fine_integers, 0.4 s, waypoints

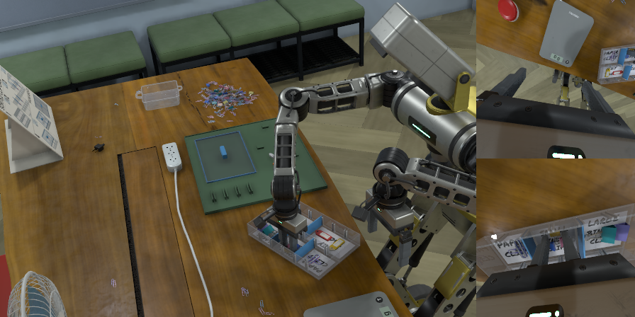R 484 -67 20, 0 0 -100, 36 -93 0, 25. L 397 282 280, 0 0 -100, 0 -100 0, 110. Base. Camera 979 1120 1238, -25 -78 -57, -92 37 -10
48369,-6706,2019,30859,5805,-72,2532,39702,28160,28048,31414,-1,10,11000,0,0,0

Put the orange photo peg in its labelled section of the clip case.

48303,-6998,6131,30916,5569,-63,2511,39757,28149,28036,31413,-2,5,11000,-12,4,0
